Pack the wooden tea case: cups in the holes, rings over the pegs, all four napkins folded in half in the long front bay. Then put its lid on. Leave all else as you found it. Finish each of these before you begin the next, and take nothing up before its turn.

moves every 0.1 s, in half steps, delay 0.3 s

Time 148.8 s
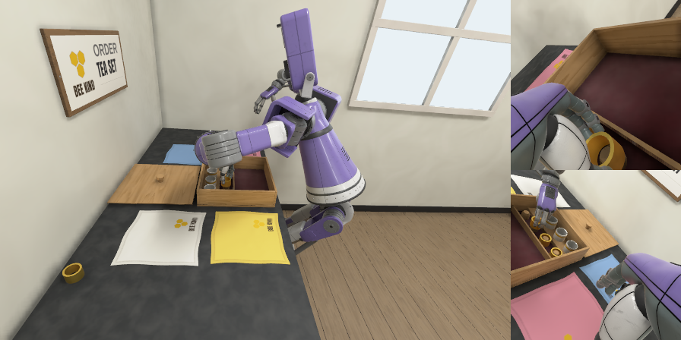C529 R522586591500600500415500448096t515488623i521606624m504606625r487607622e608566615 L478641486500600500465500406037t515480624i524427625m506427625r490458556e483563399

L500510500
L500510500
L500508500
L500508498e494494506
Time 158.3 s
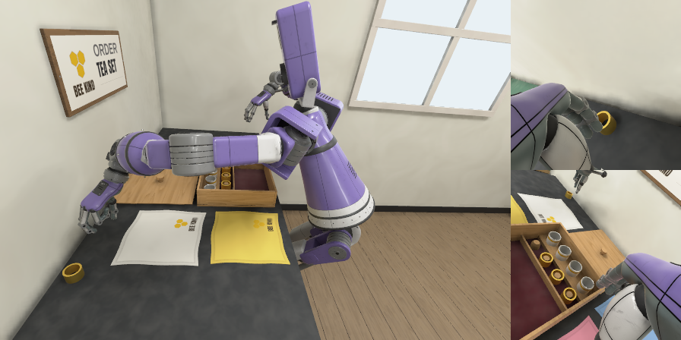C529 R510586549500600500418500443096t515488623i521606624m504606625r487607622e595566579 L397626384500600500548500588050t515486625i524421625m506421625r490460566e471554369

B496516504
B497511503
B498506501
hold
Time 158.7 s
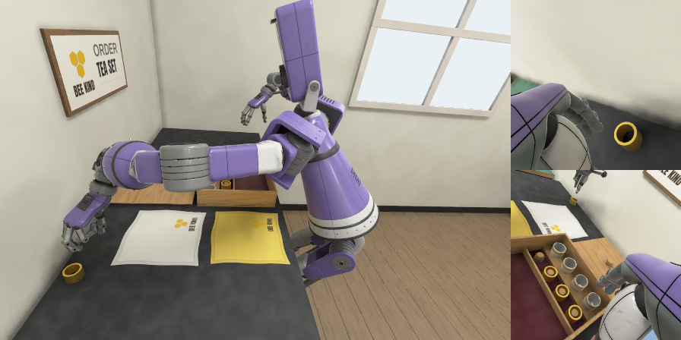C529 R507586535500600500419500442096t515488623i521606624m504606625r487607622e591566567 L397626369500600500546500589050t515486625i524421625m506421625r490460566e471554355

hold
hold
hold
hold
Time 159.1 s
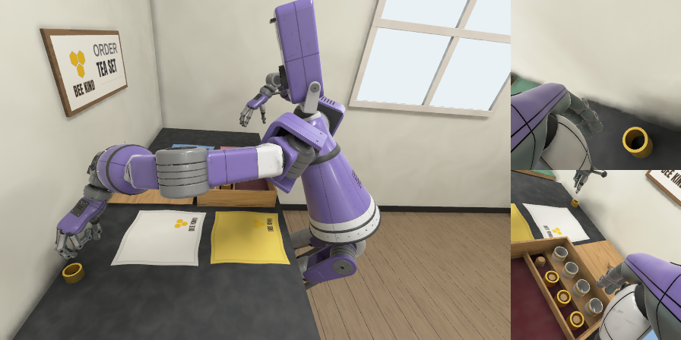C529 R506586532500600500419500441096t515488623i521606624m504606625r487607622e590565564 L397626365500600500546500589050t515486625i524421625m506421625r490460566e471554351

hold
hold
L496502498500498500500t500502500i500497500m500497500
L490506497t500504500i500495500m500495500
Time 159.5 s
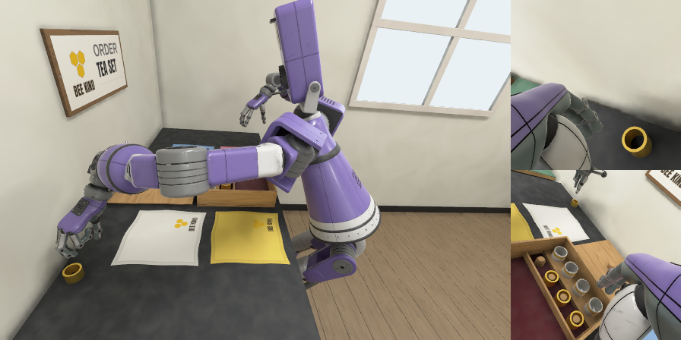C529 R506586532500600500419500441096t515488623i521606624m504606625r487607622e590566564 L397626365500600500546500589050t515486625i524421625m506421625r490460566e471554352

L484510495500496500500
L480512493500494500500
L478516493500494500500
L478518493500494500500
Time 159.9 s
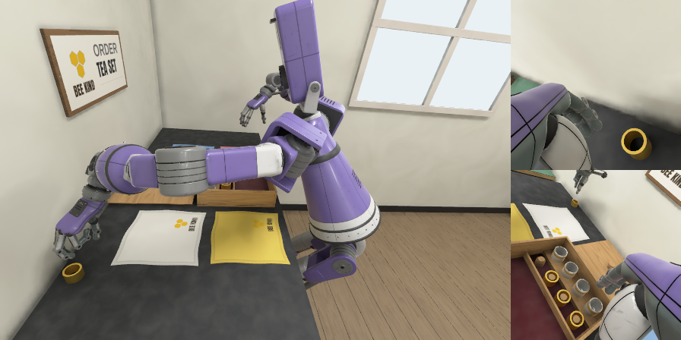C529 R506586532500600500419500441096t515488623i521606624m504606625r487607622e590566564 L395627365500600500544500590057t515489625i524417625m506417625r490460566e470555353

L480522493500494500500
L480524493500494500500
L482524493498496502500
L484526493498496502500
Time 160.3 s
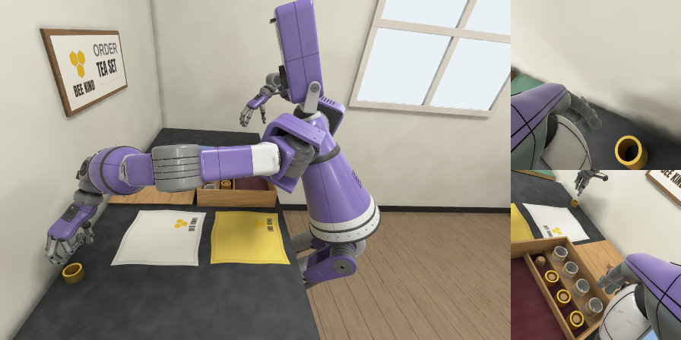C529 R506586532500600500419500441096t515488623i521606624m504606625r487607622e590566564 L391631363500600500540499592059t515490625i524416625m506416625r490460566e467556357

L486528495500496500500
L488528497
L492530497
L494530498
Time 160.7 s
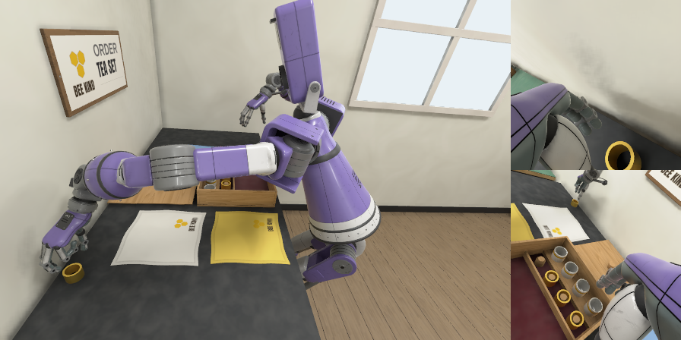C529 R506586532500600500419500441096t515488623i521606624m504606625r487607622e590566564 L387636362500600500537500593059t515490625i524416625m506416625r490460566e463559362

L498530498
L500526500
L500524500
L498518500e495504512
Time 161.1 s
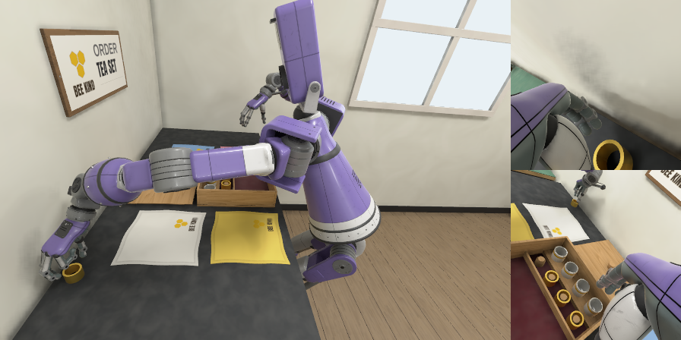C529 R506586532500600500419500441096t515488623i521606624m504606625r487607622e590566564 L385644361500600500536500593059t515490625i524416625m506416625r490460566e461564367

L500516500500498500500e493502514
L500510500
hold
hold
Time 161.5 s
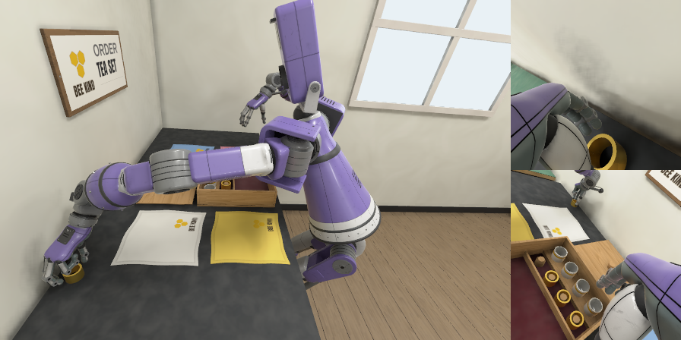C529 R506586532500600500419500441096t515488623i521606624m504606625r487607622e590566564 L385648361500600500536500593059t515490625i524416625m506416625r490460566e460566368

hold
Lt500495500i500505500m500505500
hold
Lt500495500i500505500m500505500
Lt500496500i500505500m500505500
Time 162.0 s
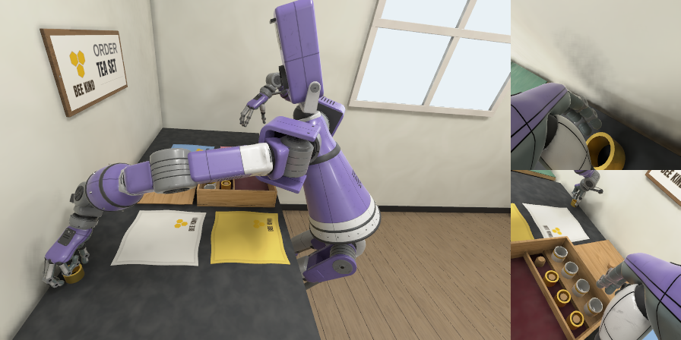C529 R506586532500600500419500441096t515488623i521606624m504606625r487607622e590566564 L385649361500600500535500594059t515490625i524416625m506416625r490460566e460566369

Lt500496500i500505500m500505500
Lt500496500i500505500m500505500
Lt500496500i500505500m500505500
Lt500499500i500505500m500505500
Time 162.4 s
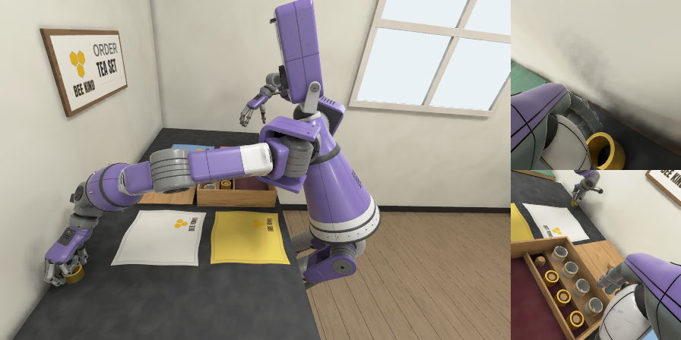C529 R506586532500600500419500441096t515488623i521606624m504606625r487607622e590566564 L385649361500600500535500594044t515483625i524424625m506424625r490460566e460566369

Lt500501500i500502500m500500499
Lt500493499i500502500m500503499
Lt501484497i499504499m500505498r500500497
Lt501480496i499507498m500508498
Li499508498r500500497
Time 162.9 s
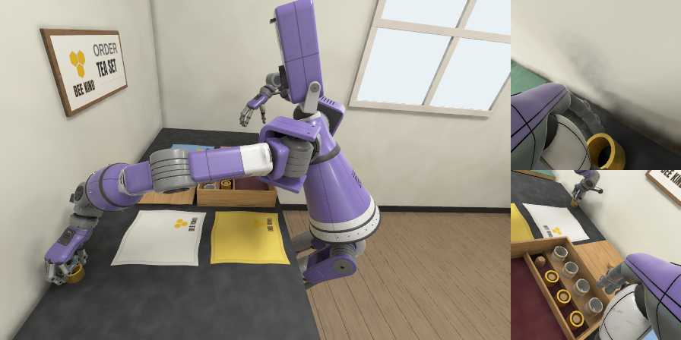C529 R506586532500600500419500441096t515488623i521606624m504606625r487607622e590566564 L385649361500600500535500594041t515483625i524428626m506427625r490460566e460566369

Lt501482496i499509498m500510497r500500497
hold
Lr500500497
hold
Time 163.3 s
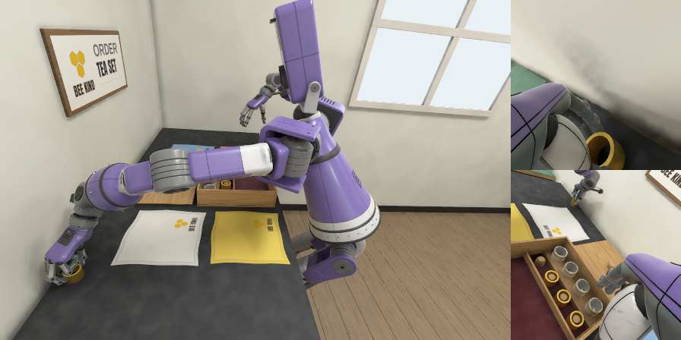C529 R506586532500600500419500441096t515488623i521606624m504606625r487607622e590566564 L385649361500600500535500594037t515480624i524428625m506427625r490460562e460566369

L500490500r500499497
L502474500
L508454501500502500500
L516434505500504500500i499509498r500499498
L531430514500512500500
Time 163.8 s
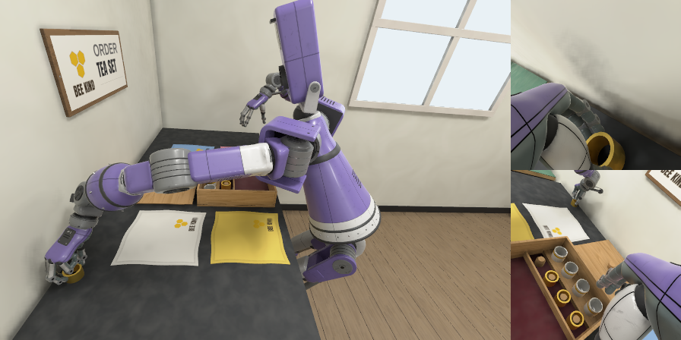C529 R506586532500600500419500441096t515488623i521606624m504606625r487607622e590566564 L385648361500600500535500594037t515480624i524428625m506427625r490460559e460566369

L550438531500524500500
L561454540500534500500r500498499
L559468542500536500500
L553478541500536498500
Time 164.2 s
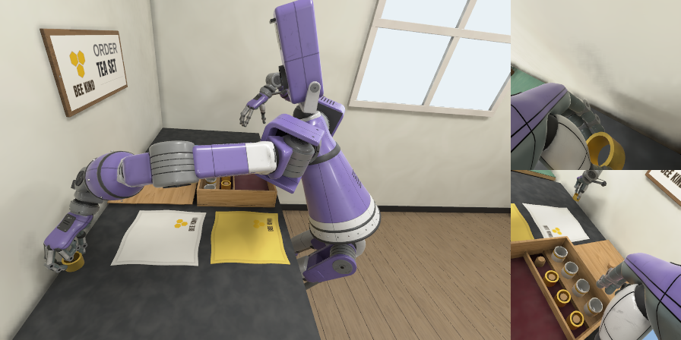C529 R506586532500600500419500441096t515488623i521606624m504606625r487607622e590566564 L389636363500600500540500592037t515480624i524428625m506427625r490458556e464557361

L547486539500536498500
L542490537500536498500
L538492536502536498500
L534492534502534498500
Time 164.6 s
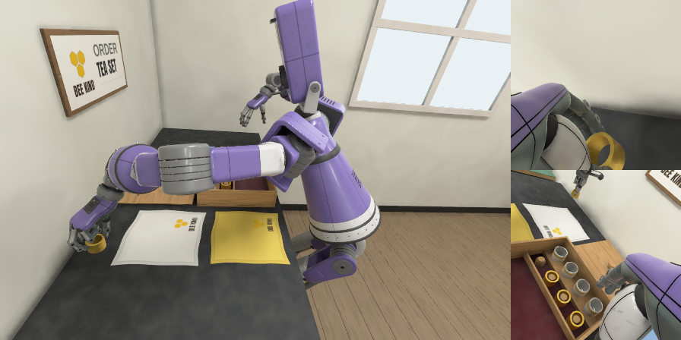C529 R506586532500600500419500441096t515488623i521606624m504606625r487607622e590566564 L401627372499600500562501578037t515480624i524428625m506427625r490456555e474552349

L532492532500534500500
L530494532500536500500
L530494532500536498500
L528494530502534498500
